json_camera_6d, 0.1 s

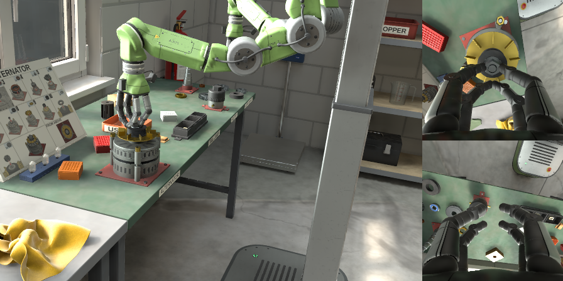R 89 -344 1961, -7 93 36, -9 35 -93, 23, tips 18 -19 146, 18 20 147, -18 19 146, -18 -19 147. L -230 -54 1358, -8 93 36, 78 28 -56, 17, tips 18 16 146, 18 -17 146, -18 -5 145, -18 4 145. Base. Camera 614, 8 -93 -36
{"right": {"position": [0.089, -0.344, 1.961], "rotation": [0.993, 0.100, -0.056, -0.088, 0.351, -0.932], "gripper": 0.023, "thumb": [0.018, -0.019, 0.146], "index": [0.018, 0.020, 0.147], "middle": [-0.018, 0.019, 0.146], "ring": [-0.018, -0.019, 0.147]}, "left": {"position": [-0.230, -0.054, 1.358], "rotation": [0.620, -0.235, 0.748, 0.781, 0.277, -0.560], "gripper": 0.017, "thumb": [0.018, 0.016, 0.146], "index": [0.018, -0.017, 0.146], "middle": [-0.018, -0.005, 0.145], "ring": [-0.018, 0.004, 0.145]}, "base": [0.000, 0.000, 0.000]}

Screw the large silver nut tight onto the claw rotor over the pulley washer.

{"right": {"position": [0.089, -0.344, 1.962], "rotation": [0.993, 0.100, -0.056, -0.088, 0.349, -0.933], "gripper": 0.023, "thumb": [0.018, -0.020, 0.146], "index": [0.018, 0.020, 0.147], "middle": [-0.018, 0.018, 0.146], "ring": [-0.018, -0.019, 0.147]}, "left": {"position": [-0.233, -0.057, 1.364], "rotation": [0.903, -0.086, 0.420, 0.422, 0.352, -0.835], "gripper": 0.002, "thumb": [0.018, -0.013, 0.129], "index": [0.018, 0.025, 0.118], "middle": [-0.018, 0.034, 0.115], "ring": [-0.018, -0.033, 0.115]}, "base": [0.000, 0.000, 0.000]}
